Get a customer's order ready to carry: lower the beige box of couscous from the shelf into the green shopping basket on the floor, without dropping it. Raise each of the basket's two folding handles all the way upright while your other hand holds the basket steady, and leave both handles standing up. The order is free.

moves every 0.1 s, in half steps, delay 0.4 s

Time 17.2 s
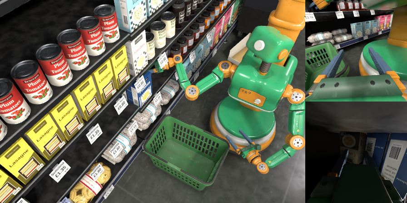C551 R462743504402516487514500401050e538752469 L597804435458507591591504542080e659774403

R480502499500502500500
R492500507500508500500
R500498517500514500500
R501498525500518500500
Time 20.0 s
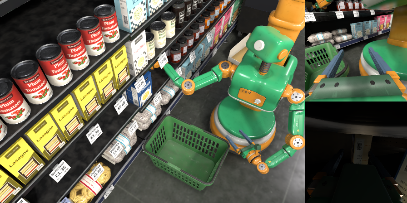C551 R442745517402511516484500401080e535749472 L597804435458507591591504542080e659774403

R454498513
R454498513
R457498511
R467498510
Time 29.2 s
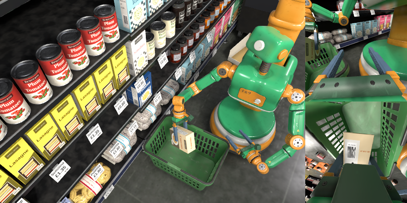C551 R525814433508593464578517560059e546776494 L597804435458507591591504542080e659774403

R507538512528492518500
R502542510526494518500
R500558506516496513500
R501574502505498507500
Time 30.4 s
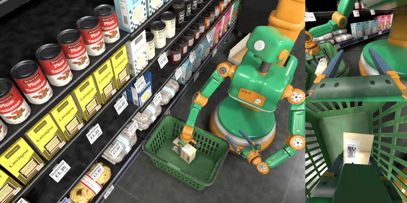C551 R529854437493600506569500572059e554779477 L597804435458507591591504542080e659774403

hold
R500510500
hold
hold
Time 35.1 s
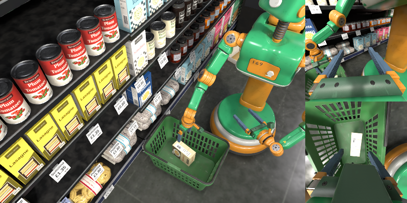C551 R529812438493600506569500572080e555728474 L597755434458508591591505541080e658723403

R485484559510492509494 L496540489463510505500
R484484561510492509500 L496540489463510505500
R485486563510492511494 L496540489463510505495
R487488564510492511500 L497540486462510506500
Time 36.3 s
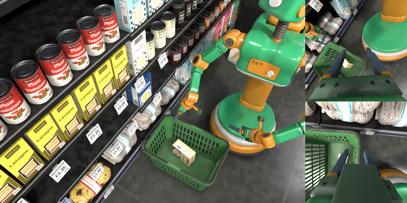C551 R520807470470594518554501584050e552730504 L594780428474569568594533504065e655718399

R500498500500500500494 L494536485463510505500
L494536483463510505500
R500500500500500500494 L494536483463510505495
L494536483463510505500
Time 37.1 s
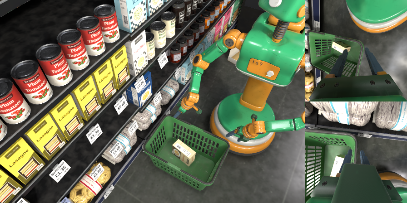C551 R520809473468593521553500585026e552731504 L591796420476593526590532471055e651719400

R502498499498500501497 L493530486465510504495
R502498499498500501497 L493522488472508504500
R501500502500500500500 L495514491481504505500
R501500502 L499508496490502502500
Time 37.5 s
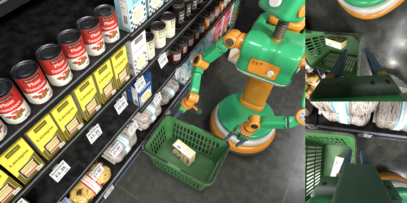C551 R520809473468593520553500585026e552731504 L589804417474597502586524456055e647722404

hold
hold
hold
hold
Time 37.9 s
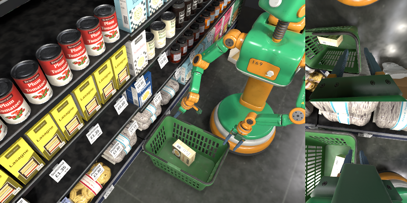C551 R520809473468593520553500585023e552730504 L588809415471595486584518448050e645725408

hold
L497518492
L493536488501498502500
L490544489
L488542490500500500496
L488536491498500501500
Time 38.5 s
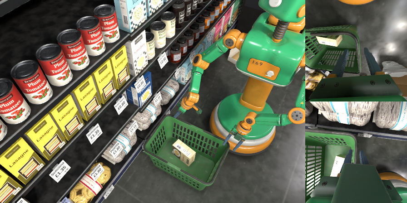C551 R520809473468593520553500585023e552730504 L588810414472595486583517448050e645726408

L490530495498500501496
L495516498
L497504499501500502496
L500500500
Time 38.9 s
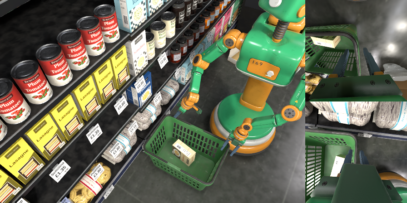C551 R520809473468593520553500585023e552730504 L585820412472595486584517448046e639729415

L503500501500500500496
hold
L500498500500500500496
hold
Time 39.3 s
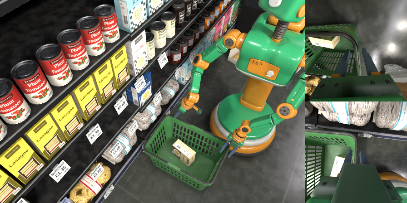C551 R520809473468593520553500585023e552730504 L584822411471595486584518448038e638729417

L500500500500500500496
hold
L501500502500500500496
hold
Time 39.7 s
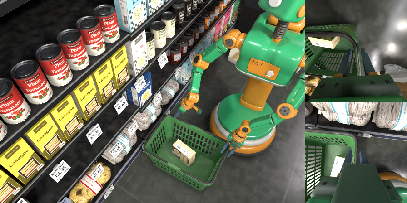C551 R520809473468593520553500585023e552730504 L585822411472595486584517448030e637729417

L501498502501500502496
hold
R502502499500500500494 L500498500500500500496
R506510500
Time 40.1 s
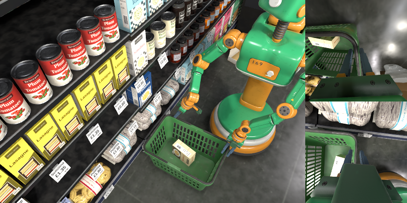C551 R520809473468593520553500585023e552730504 L585822411472595486584517448022e637729418

R509518501500498500496 L498498501501500502496
R509520501
R504520501
R502520499
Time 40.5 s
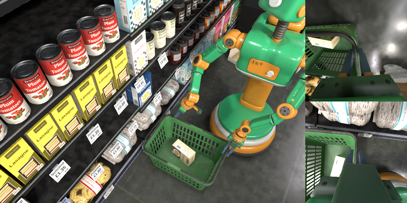C551 R521810472468593520553500585017e553731503 L585822411472595486584517449018e637729417

R502518499
R502518499
R501518502
R501510502
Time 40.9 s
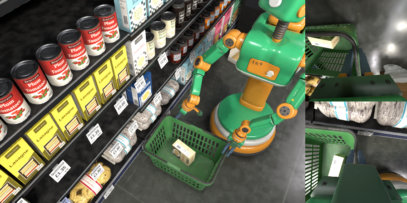C551 R522815473468593520553500585013e555732501 L585822411472595486584517449018e637729417

R501510502500500500496
hold
R501510504499500498497
hold
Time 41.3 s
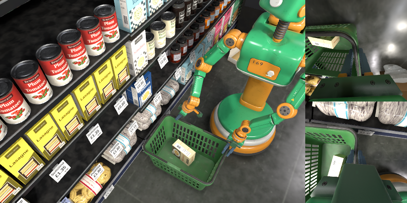C551 R522817472468593520552500585013e555733500 L585822411472595486584517449018e637729418

R501510504499500498497
hold
hold
R501494502
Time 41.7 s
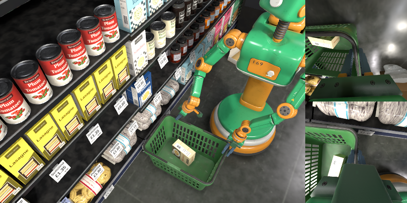C551 R522817472468593520552500585010e555733500 L585822411472595486584517449018e637729418

R503476501500500500500
R506454498497498503500
R511444494494496507500e486482537
R517444489490492508500
R524446485490488508500
R529450481492482507500
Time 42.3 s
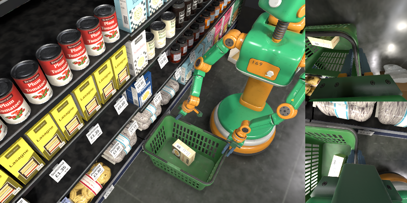C551 R522813472468593519552500585010e554732503 L585822411472595486584517449018e637729417

R535454479494478507500
R538462475498472507500
R538468475501466508500
R535476474505464507500
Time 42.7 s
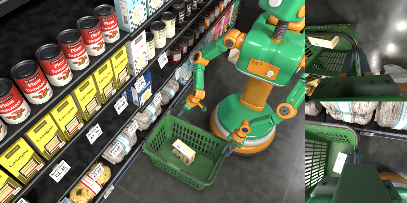C551 R526801470461591511546509588010e553729511 L585822411472595486584517449018e637729418

R532484476507464506500
R528488477508464505500
R525492480510464505500
R523496481512464504500
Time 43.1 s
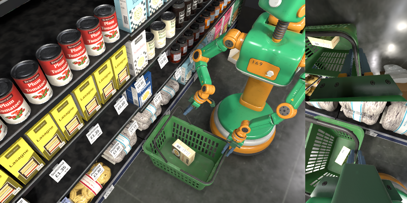C551 R534794465454589501525512596010e554729512 L584822411472595486584517449018e637729418

R522498484512464504500
R518498485512466504500e493500486
R516500486514468503500
R512500487511476502500
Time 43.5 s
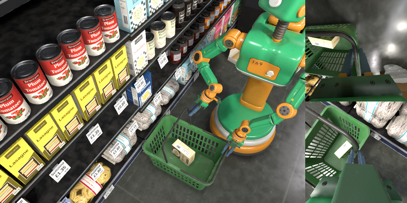C551 R539792461451587496500504600010e554730510 L584822411472595486584518449018e637729418

R509500490509484501500
R504500492504490501500
hold
hold
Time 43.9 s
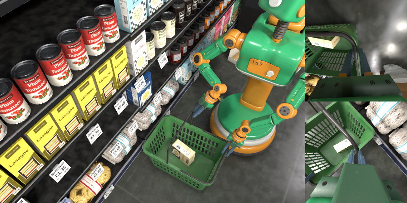C551 R543791458450586493476494597010e553730508 L584822411472595486584517449018e637729417

R499500496498500501520 L503500501498502501532
hold
hold
hold
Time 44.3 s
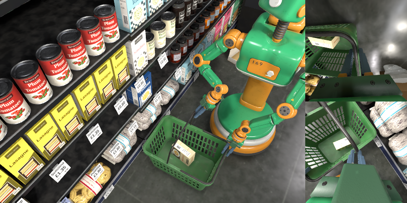C551 R544791458451587493471491595010e553730507 L584822411472595486584518449018e637729417

hold
hold
R504496501 L501496502
R523480504 L508480505502500499500
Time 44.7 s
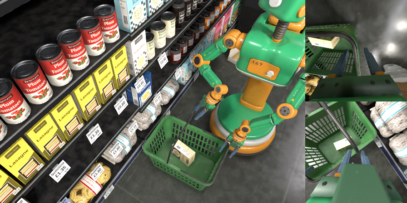C551 R544791457450586493471491595030e553730507 L585822411471595485584517448050e638729417

R541466508499500498500 L515460507
R547470513497506491500 L520442508499500498500
R547482517493514481500 L519438506494500496496
R534502522493520475500 L495456493488500490500
R517516524492522473506 L472478481483500483496
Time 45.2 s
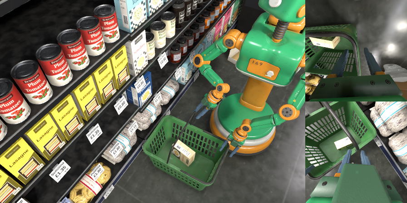C551 R549787458451587492471492595030e555731507 L586817412472595486584517448050e641728413

R503526525491526476500 L473498484486500484500
R493530526493530481500 L488508491490500489496
R481534528493534488500
R470538528493536492506e489480523 L499502498497500499496
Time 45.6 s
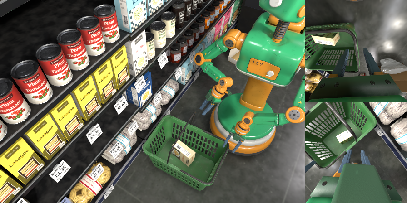C551 R556787462465594493483501599036e555730512 L585808411479595478585507447042e639724410

R458538526493536498500
R447538524491534503500 L500500500500500500496
R441538519486532509500
R441534513483530511500 L502500499501500502496
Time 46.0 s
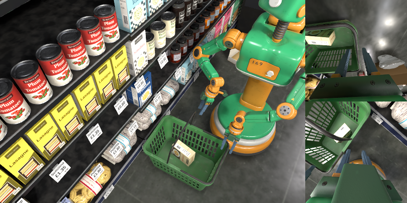C551 R552795468474597495509507599042e553725518 L583809410484595474585500447034e634724413

R443530506478528510500
R447526500474524512500
R456520495471520508500 L501500502
R465514492470516505508
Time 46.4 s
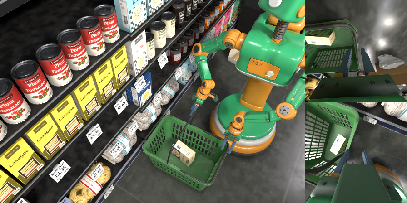C551 R539803472469595493532517593042e554724521 L583809410484595474585500447026e634725413

R478510491475510503500
R487506494482506502500 L500500500500500500497
R495500498490502502500 L500500500500500500497
hold
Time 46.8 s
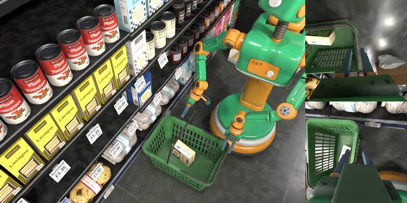C551 R529808472462590480546537581048e556724524 L583809410483595474585500447026e634725413

R499498498500500500500
R500500500
hold
hold
